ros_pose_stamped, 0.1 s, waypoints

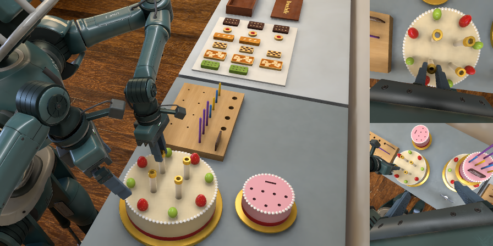R 327 -236 1250, 36 21 -91, 51 -86 0, 110. L 371 42 1016, 20 -6 -98, -27 -96 0, 21. Base. Camera 504 -745 1822, -6 75 -66, 100 9 0
right_pose: {position: {x: 0.3266, y: -0.2359, z: 1.2500}, orientation: {x: -0.943, y: -0.257, z: -0.206, w: 0.055}}
right_gripper: {position: 0.1100}
left_pose: {position: {x: 0.3709, y: 0.0418, z: 1.0162}, orientation: {x: 0.985, y: -0.134, z: 0.106, w: 0.017}}
left_gripper: {position: 0.0211}
base: {forward: 0.0000, left: 0.0000, turn_left: 0.000}

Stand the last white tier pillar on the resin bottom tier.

left_pose: {position: {x: 0.3710, y: 0.0417, z: 1.0134}, orientation: {x: 0.985, y: -0.134, z: 0.106, w: 0.017}}
left_gripper: {position: 0.0153}
base: {forward: 0.0001, left: -0.0003, turn_left: 0.000}
